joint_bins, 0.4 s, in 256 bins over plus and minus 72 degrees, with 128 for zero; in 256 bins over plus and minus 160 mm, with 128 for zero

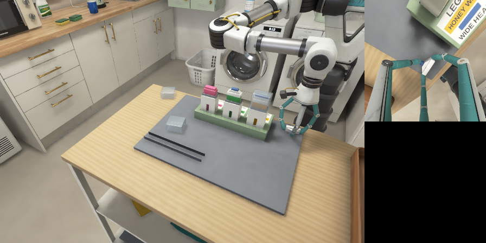R joints 74 39 -87 132 73 -93 -96, 420 -60 23, 0 0 -100, -99 -15 0, 40, tips 0 -19 196, 29 9 198, -29 9 198. Torso joints 357. Base. Camera 1164 -42 601, -63 -44 -64, -56 83 -3

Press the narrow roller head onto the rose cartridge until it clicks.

128 129 128 131 128 127 130 35 128 128 128 127 127 128 130 128 128 128 128 128 128
